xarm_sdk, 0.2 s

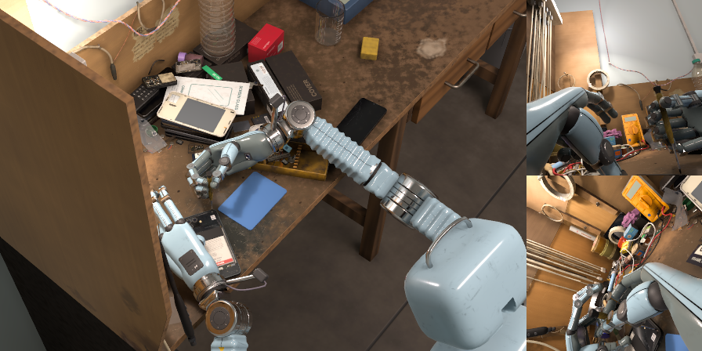R 785 -3 858, -52 84 15, 78 54 -32, 4, tips 17 76 127, 24 94 124, 7 100 128, -11 108 123, -28 111 106. L 791 80 822, 59 -55 -60, -73 -6 -68, 108, tips 15 -30 126, 25 -155 128, 6 -155 127, -9 -63 72, -21 -61 62. Camera 79 683 2145, 39 -47 -79, -77 -64 0
right.set_servo_cartesian([785.3, -2.5, 857.6, -65.2, -69.1, 8.3])
right.set_gripper_position(33)
right.move_thumb(17.4, 76.4, 127.2)
right.move_index(24.0, 94.2, 124.4)
right.move_middle(7.4, 100.0, 127.7)
right.move_ring(-11.4, 108.4, 122.6)
right.move_little(-27.7, 111.3, 106.0)
left.set_servo_cartesian([790.7, 79.6, 822.1, -131.4, -25.7, -111.8])
left.set_gripper_position(850)
left.move_thumb(14.9, -30.2, 126.4)
left.move_index(24.6, -155.2, 127.8)
left.move_middle(6.2, -155.2, 127.0)
left.move_ring(-9.3, -62.8, 71.7)
left.move_little(-20.7, -61.0, 62.4)

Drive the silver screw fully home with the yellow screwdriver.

right.set_servo_cartesian([785.6, -2.4, 855.3, -63.8, -69.2, 7.1])
right.set_gripper_position(0)
right.move_thumb(19.1, 83.0, 125.1)
right.move_index(22.6, 86.1, 121.4)
right.move_middle(8.1, 100.4, 127.3)
right.move_ring(-11.3, 108.5, 122.6)
right.move_little(-27.6, 110.6, 106.3)
left.set_servo_cartesian([791.2, 79.4, 820.7, -131.2, -25.7, -111.9])
left.move_thumb(14.1, -28.6, 126.0)
left.move_ring(-9.6, -63.0, 71.2)
left.move_little(-19.9, -61.1, 62.3)
